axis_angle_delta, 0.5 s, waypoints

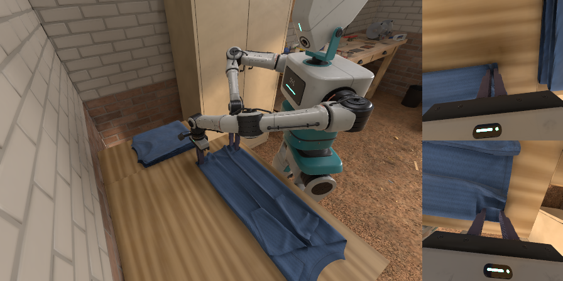R 362 -100 17, 0 0 -100, 50 -87 0, 39. L 555 12 19, 1 0 -100, 50 -87 0, 8. Base. Camera 488 737 743, 1 -78 -63, -100 3 -5

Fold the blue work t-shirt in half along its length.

right position: -0.5 -0.4 1.6; rotation: -0.55 0.83 0.12 0.2; gripper: 4.0
left position: -0.1 0.1 -0.3; rotation: 0.30 0.95 -0.11 0.3; gripper: 0.7
base: 0.0 0.0 0.0
